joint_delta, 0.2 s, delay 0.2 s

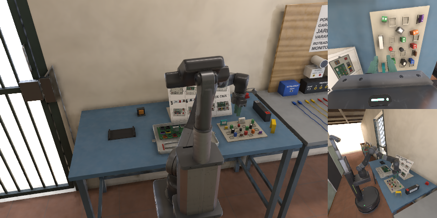R joints 39 52 57 0 72 -129, 512 -449 911, 0 0 -100, -100 -1 0, 24. Torso joints 410. Base. Camera -721 185 1771, 84 -12 -53, -16 -99 -3

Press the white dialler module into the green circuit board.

R525546438498513476500 B500500500
